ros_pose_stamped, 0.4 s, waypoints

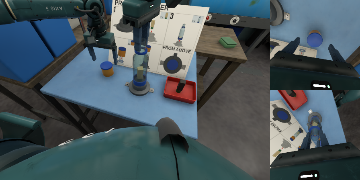R 441 81 977, 0 0 -100, -93 36 0, 29. L 498 261 845, 0 1 -100, 0 100 1, 98. Base. Head 14 51. Camera 102 18 1171, 61 15 -78, 24 -97 0
right_pose: {position: {x: 0.4406, y: 0.0810, z: 0.9770}, orientation: {x: -0.564, y: 0.826, z: 0.001, w: 0.001}}
right_gripper: {position: 0.0290}
left_pose: {position: {x: 0.4977, y: 0.2613, z: 0.8454}, orientation: {x: -0.001, y: -1.000, z: -0.003, w: 0.000}}
left_gripper: {position: 0.0985}
base: {forward: 0.0000, left: 0.0000, turn_left: 0.000}
head: {pan: 0.242, tilt: 0.897}

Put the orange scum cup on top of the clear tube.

right_pose: {position: {x: 0.4406, y: 0.0810, z: 0.9770}, orientation: {x: -0.562, y: 0.827, z: 0.001, w: 0.001}}
right_gripper: {position: 0.0400}
left_pose: {position: {x: 0.4978, y: 0.2614, z: 0.8452}, orientation: {x: -0.001, y: -1.000, z: -0.003, w: 0.000}}
